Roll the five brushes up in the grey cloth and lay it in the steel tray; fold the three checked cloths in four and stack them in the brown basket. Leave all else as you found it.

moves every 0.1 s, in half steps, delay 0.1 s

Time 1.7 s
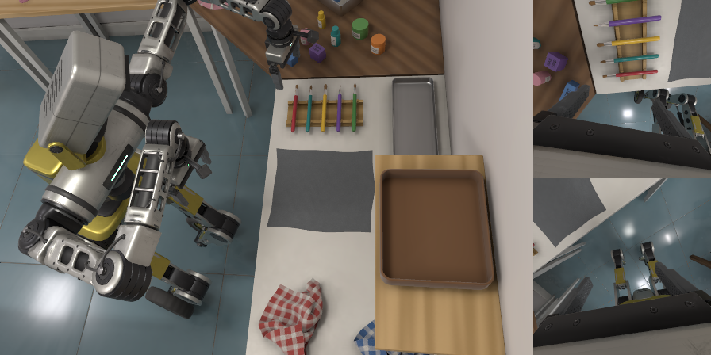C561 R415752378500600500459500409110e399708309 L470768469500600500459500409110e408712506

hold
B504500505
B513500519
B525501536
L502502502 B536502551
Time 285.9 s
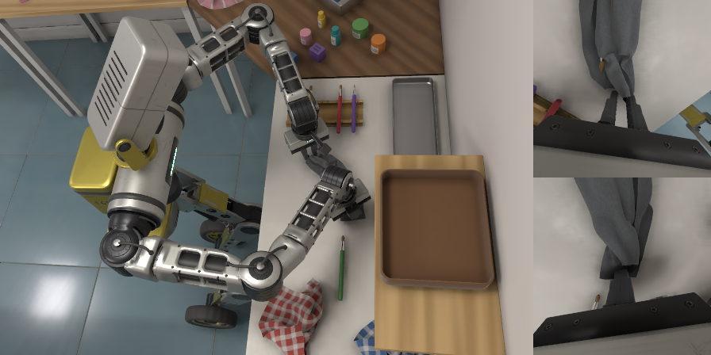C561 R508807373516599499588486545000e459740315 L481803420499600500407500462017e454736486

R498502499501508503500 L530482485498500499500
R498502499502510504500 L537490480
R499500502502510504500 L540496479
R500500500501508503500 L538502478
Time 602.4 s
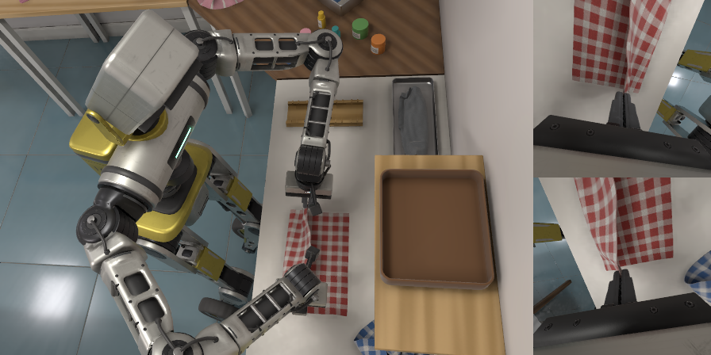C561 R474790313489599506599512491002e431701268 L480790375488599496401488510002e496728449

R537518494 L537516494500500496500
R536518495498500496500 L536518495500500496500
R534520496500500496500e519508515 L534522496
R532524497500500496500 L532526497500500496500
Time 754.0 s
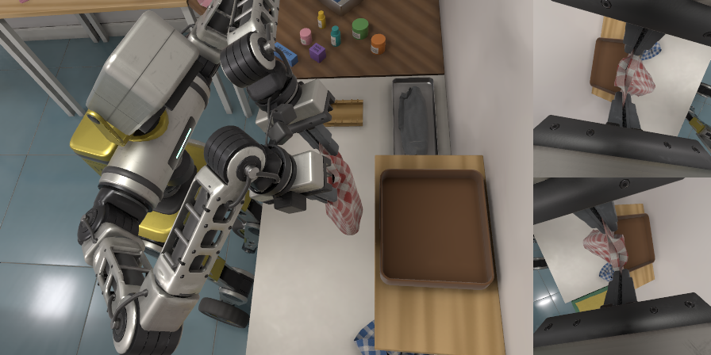C561 R499673327552585511586449492003e431669279 L500674347549584477415552508003e472646430

R517468498499500485500 L516466501499498485500
R511476499499500489500 L511476499499500489500
R506486499499500494500 L506484499499500494500
R504494500
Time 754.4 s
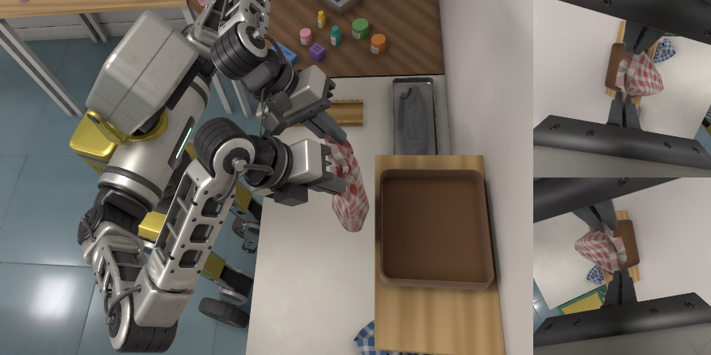C561 R502666327560579510580440492003e430667280 L504666347558578477421561507003e470644429

R502498499499500498500 L502498499499500498500
hold
hold
hold
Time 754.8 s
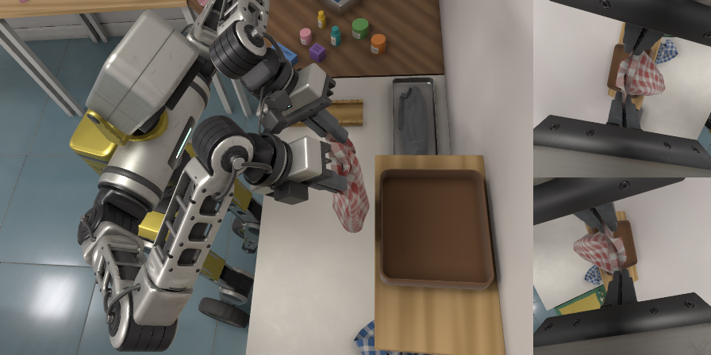C561 R503665327562578510579439493003e430667280 L504665347559577477422562507003e470644429

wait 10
R497506499500502500500 L497502499501502502500
R493510499501506502500 L495508498501506502500
R485518497505510504500 L493518495502510504500
R480524497506514506500 L489526492505516504500
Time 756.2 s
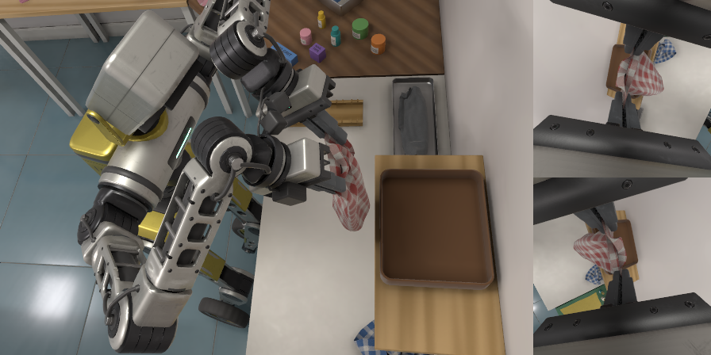C561 R502666327561578509579439491003e430667280 L503666347558578476421561508003e470644429

R472534494505520509500 L485534488506520508500
R467540493505524509500e483504484 L482540487506524511500
R463544495507526510500e480504483 L481544485507526512500
R463544495508526511500 L478546484508528511500
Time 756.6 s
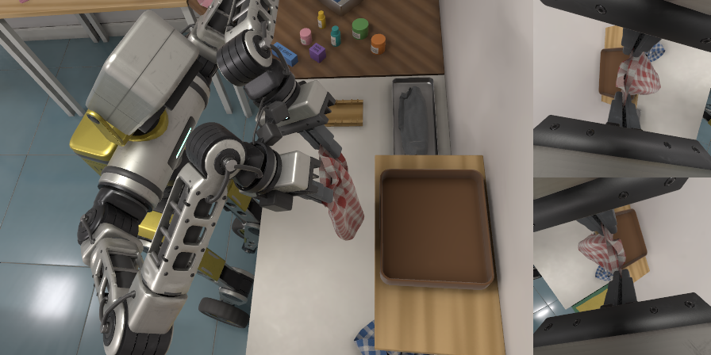C561 R496673326558581504580444477003e427669277 L501674344550582471420556522003e474647430

R462544493508526511500 L478546484508528511500e521518498
R462546493508526511500 L481546485507528512500e521518498
R460546494507526512500 L481546485507526512500
R461546495506526511500 L479548486507526510500
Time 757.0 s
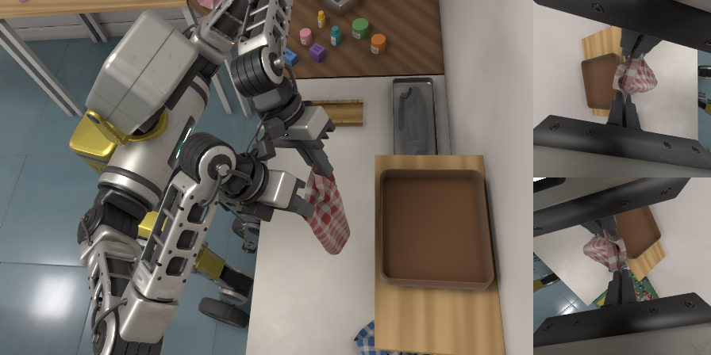C561 R488683324551586498577453458003e424670273 L496684341536587467422547542003e479651429

R464544492507526510500 L480546483507528510500
R466544491506526508500 L480544479506528508500
R469544489506528506500 L482546475506528506500
R473544487505528504500 L483546473505528504500
